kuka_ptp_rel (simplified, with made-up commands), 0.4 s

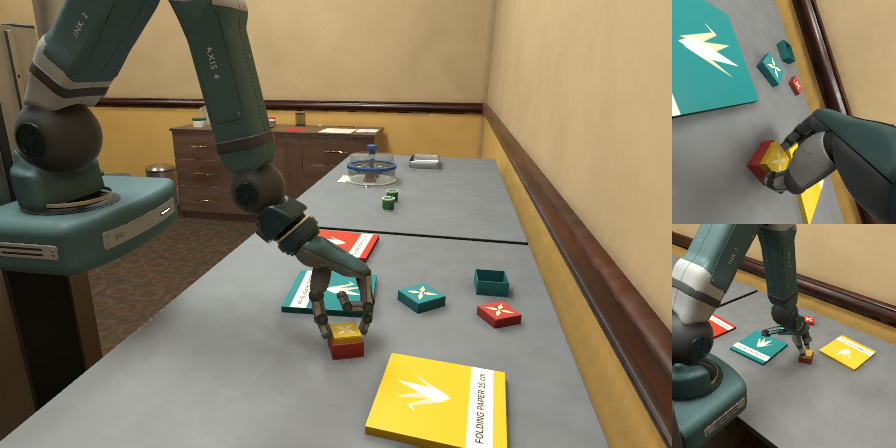R joints 4 30 137 -29 -31, 502 -34 817, 13 -32 -94, 93 36 1, 24, tips 15 19 125, 15 72 125, 6 43 72. Torso joints 597. Camera 598 -638 1175, -17 93 -31, 98 18 0

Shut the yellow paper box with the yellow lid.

GRIP(40.0)
SET_thumb({thumb_x -0.1, thumb_y -10.1, thumb_z 0.1})
SET_index({index_x 0.0, index_y 12.1, index_z 0.1})
SET_middle({middle_x 0.1, middle_y 0.0, middle_z 1.1})
